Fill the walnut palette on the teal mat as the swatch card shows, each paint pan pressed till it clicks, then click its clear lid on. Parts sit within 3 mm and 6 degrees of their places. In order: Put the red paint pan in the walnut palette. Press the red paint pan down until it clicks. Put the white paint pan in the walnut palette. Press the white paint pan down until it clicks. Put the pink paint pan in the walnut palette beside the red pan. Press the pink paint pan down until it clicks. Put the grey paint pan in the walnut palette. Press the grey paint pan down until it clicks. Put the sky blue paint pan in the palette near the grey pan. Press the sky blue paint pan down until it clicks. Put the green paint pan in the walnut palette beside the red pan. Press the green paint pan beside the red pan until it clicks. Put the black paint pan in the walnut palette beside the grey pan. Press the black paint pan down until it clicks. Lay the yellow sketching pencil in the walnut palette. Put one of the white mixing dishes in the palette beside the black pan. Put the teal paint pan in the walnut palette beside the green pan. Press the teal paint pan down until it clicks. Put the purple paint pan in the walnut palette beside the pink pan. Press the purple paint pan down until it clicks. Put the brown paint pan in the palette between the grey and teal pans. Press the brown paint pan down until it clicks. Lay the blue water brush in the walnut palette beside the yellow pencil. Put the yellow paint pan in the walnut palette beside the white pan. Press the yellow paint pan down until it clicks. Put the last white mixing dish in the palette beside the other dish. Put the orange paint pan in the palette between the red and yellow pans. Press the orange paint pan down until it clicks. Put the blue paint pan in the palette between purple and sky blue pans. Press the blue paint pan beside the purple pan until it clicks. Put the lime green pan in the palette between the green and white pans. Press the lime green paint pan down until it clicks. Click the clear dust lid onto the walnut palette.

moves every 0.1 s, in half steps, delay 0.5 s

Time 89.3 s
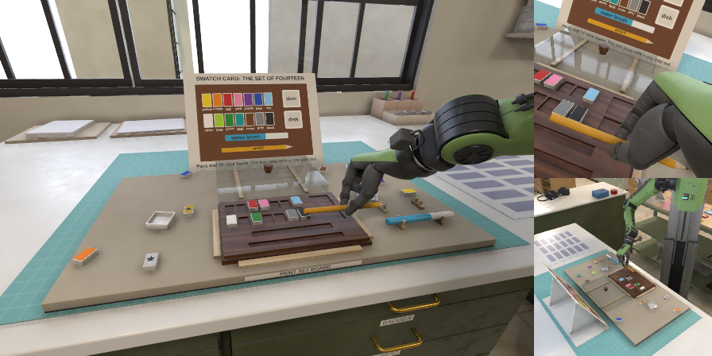C526 R534568356467594500481493598000t515536624i516556625m507544564r490542556e622503303

hold
R501500498
hold
hold
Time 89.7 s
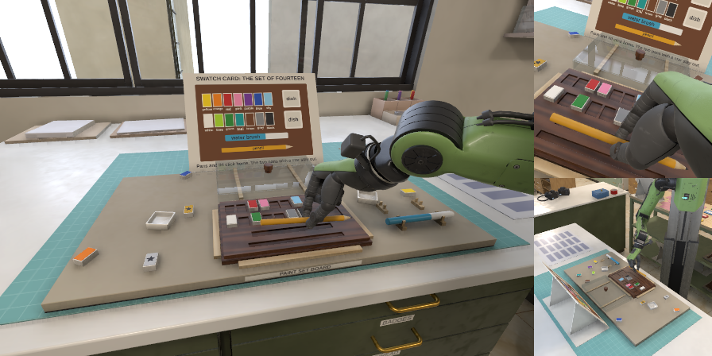C526 R515568346464593496481497598000t515536624i516556625m507545563r489543556e603522286

R498510499497504500500
R500520500494508500500
R502522501494506500500
R502518501
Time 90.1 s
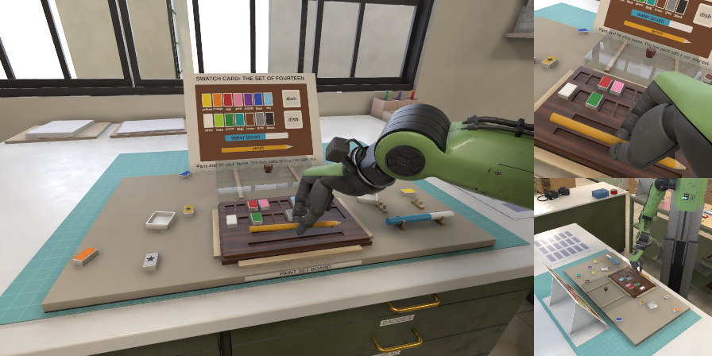C526 R512569344465593494480499598000t515536624i516556625m507545563r489543556e597525282

R500512500
R500508500
R500504500
hold
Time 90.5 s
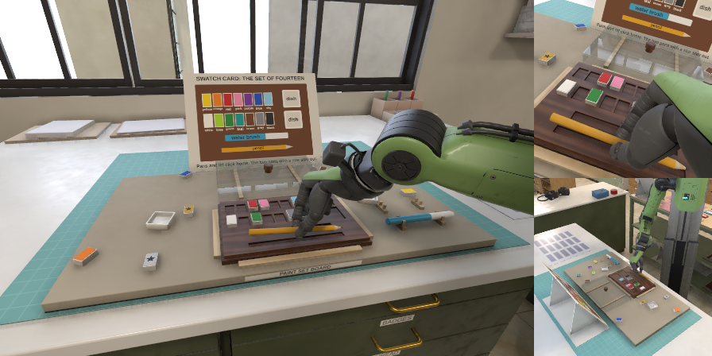C526 R512572344464593493483501599000t515536624i516556625m507545563r489543556e596526282

hold
hold
Rt502510497i501491497
Rt501503499i501497499
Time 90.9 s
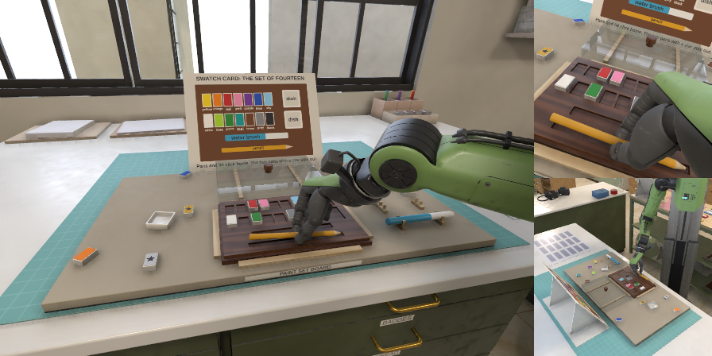C526 R512574344464593492483502599000t515536624i516556625m507545563r489543556e596526282

Rt500499500i500501500
Rt500498500i500502500
Rt500497500i500503500
Rt500496500i499503500
Ri499503500
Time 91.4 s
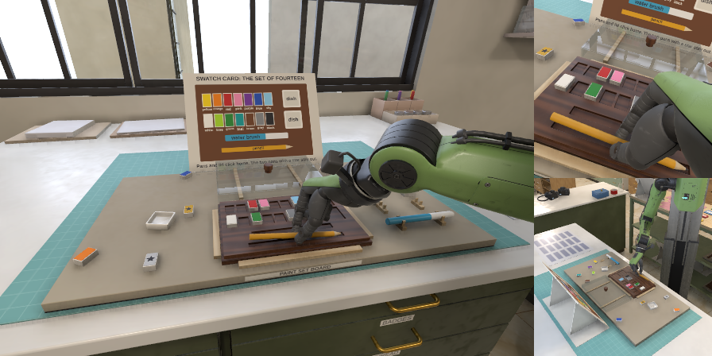C526 R512574344464593492483502599000t515536624i516556625m507545563r489543556e596526282

Rt500497500
hold
R500494500i500502500
R500486500
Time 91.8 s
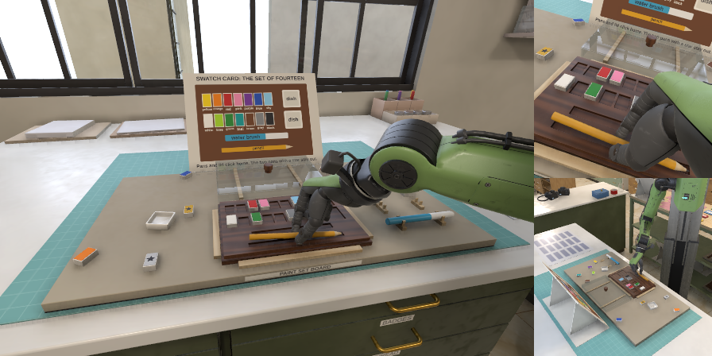C526 R512574344464593492483502599003t515534624i516559625m507545563r489543556e596526282

R500474500t500501500m500500502r500499502
R498470499500502500500m500500504r500499505
R498478499m500499504
Rm500499507r501499505
